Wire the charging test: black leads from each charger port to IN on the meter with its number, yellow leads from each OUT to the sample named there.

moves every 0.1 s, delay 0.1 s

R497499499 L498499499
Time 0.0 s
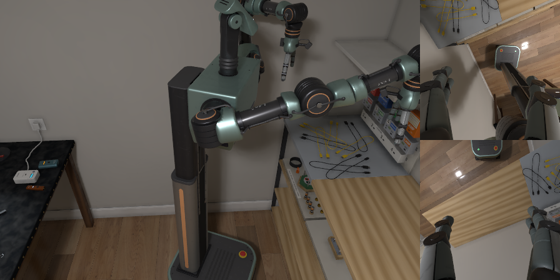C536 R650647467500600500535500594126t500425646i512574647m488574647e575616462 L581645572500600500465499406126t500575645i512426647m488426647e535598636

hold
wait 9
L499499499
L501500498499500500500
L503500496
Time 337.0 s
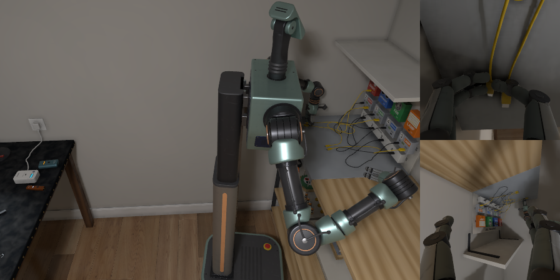C536 R660700464537558573411500546126t500425646i512574647m488574647e571705406 L648772657499600501494501400003t500511627i512492629m488489629e574684649

hold
L499499500
hold
hold
hold
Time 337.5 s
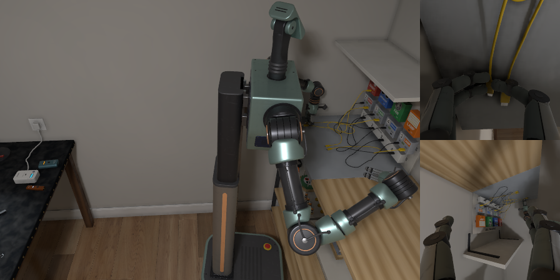C536 R660700464537558573411500546126t500425646i512574647m488574647e571705406 L648772657499600500494500400003t500510627i512492629m488489630e574684649

L499499500
hold
hold
hold
Li500515492m500517491
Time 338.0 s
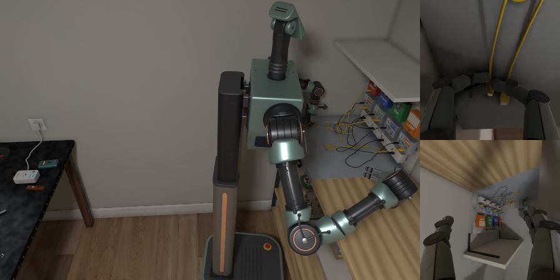C536 R660700464537558573411500546126t500425646i512574647m488574647e571705406 L648772657499600500494500400003t500510627i512492629m488489630e574684649

Lt500488492i500510494m500513493
Lt500498498i500500498m500503497
Lt500506502i500492501m500496500
Lt500507502i500491501m500494500
Lt500507503i500491502m500494501
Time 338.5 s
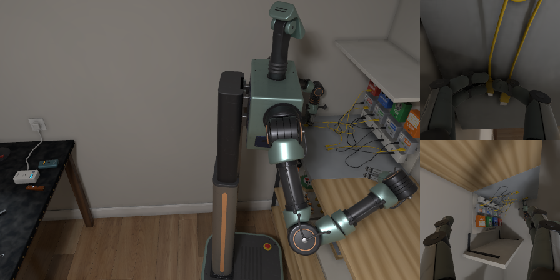C536 R660700464537558573411500546126t500425646i512574647m488574647e571705406 L648772657499600500494500400011t500515629i512487630m488486630e574684649

Lt500505502i500496501m500496501
Lt500504501
Lm500501500
L498500499i500501500m500501500
L498501499
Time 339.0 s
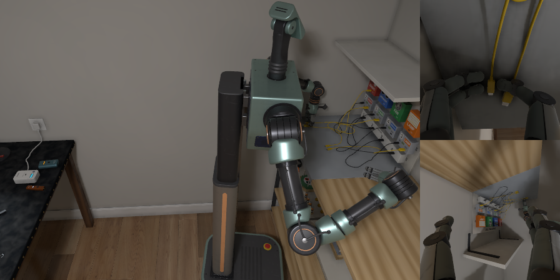C536 R660700464537558573411500546126t500425646i512574647m488574647e571705406 L648772657499600500494500400019t500519629i512483631m488483631e574684649

hold
Lt500500501
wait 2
Lt500500501
Lt500496501i500504500m500504500
Lt500495500i500505500m500505500
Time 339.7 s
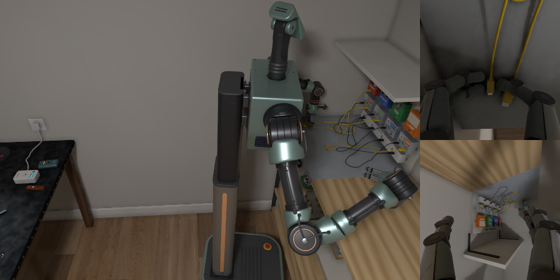C536 R660700464537558573411500546126t500425646i512574647m488574647e571705406 L648772657499600500494500400018t500519629i512484630m488484631e574684649

Li500505500m500505500
Lt500496500i500505500m500505500
Li500505500m500505500
Lt500502500i500505500m500499500
Lt500500499i500501500m500501500
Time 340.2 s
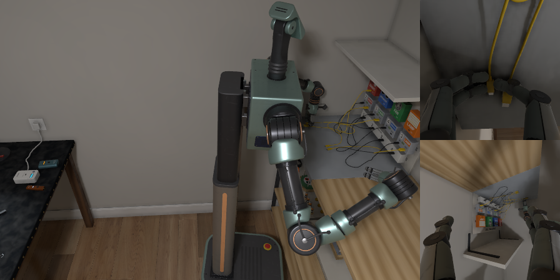C536 R660700464537558573411500546126t500425646i512574647m488574647e571705406 L648772657499600500494500400007t500514630i512491631m488489631e574684649

Lt500492496i500506497m500507497
Lt500484491i500511493m500513493
Lt500480487i500515490m500517490
hold
Lt500481486i500514491
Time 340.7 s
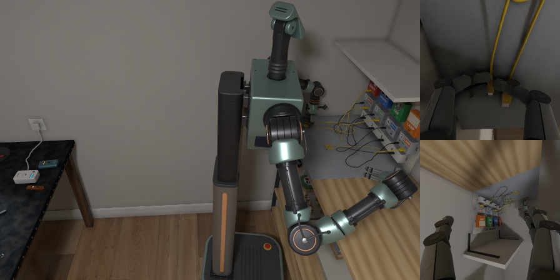C536 R660700464537558573411500546126t500425646i512574647m488574647e571705406 L648772657499600500494500400004t500513629i512493630m488490630e574684649

Lm500518490
Lt500480486
hold
hold
hold
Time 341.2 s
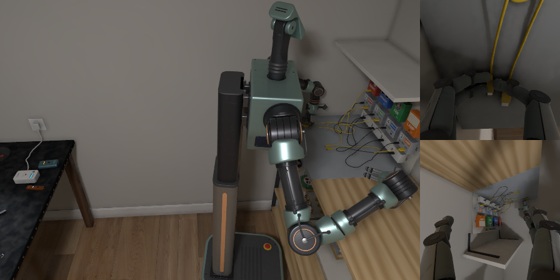C536 R660700464537558573411500546126t500425646i512574647m488574647e571705406 L648772657499600501494500400004t500512629i512493630m488489631e574684649

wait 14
L499500500
L499490499500501502500
L500477497500504504500
L507464493501514506500i500516489m500519488
L513459490502525507500
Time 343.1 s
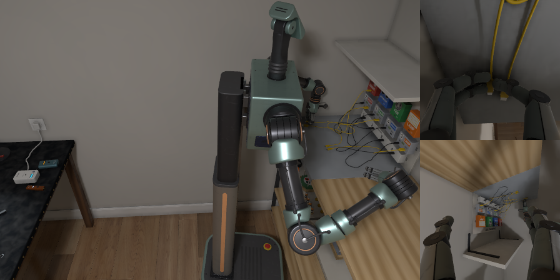C536 R660700464537558573411500546126t500425646i512574647m488574647e571705406 L648766656495600501490500400004t500512629i512493630m488489631e576680650

L519461486503534508500
L521467485503539508500
L523474485504541507500
L523477486505542506500
L522480485506542504500
